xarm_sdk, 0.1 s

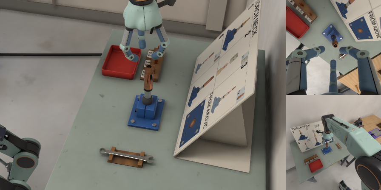R 526 -120 213, 8 -3 -100, 16 -99 4, 43, tips 0 -34 145, 24 13 144, -24 13 144. Camera 526 -1018 907, 0 73 -68, 100 3 4
arm.set_servo_cartesian([525.7, -119.6, 212.5, 177.7, -4.0, 9.4])
arm.set_gripper_position(256)
arm.move_thumb(0.0, -33.8, 144.9)
arm.move_index(23.6, 13.4, 144.1)
arm.move_middle(-23.7, 13.4, 144.1)

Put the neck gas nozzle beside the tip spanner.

arm.set_servo_cartesian([540.3, -117.1, 205.5, 179.5, -0.8, 8.8])
arm.set_gripper_position(352)
arm.move_thumb(0.0, -37.6, 146.9)
arm.move_index(33.0, 19.0, 146.6)
arm.move_middle(-33.0, 19.0, 146.6)
